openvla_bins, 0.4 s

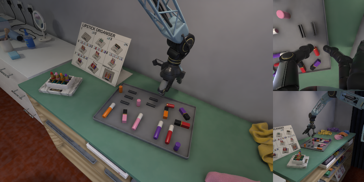R 153 -1 776, -9 73 68, 60 -50 62, 27, tips 0 -26 176, 30 121 161, 0 24 178, -30 119 162. Camera 581, 8 -76 -65

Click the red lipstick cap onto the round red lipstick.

133 134 127 118 193 188 45 128 128 128 128 127 129 128 128 128 128 129 128
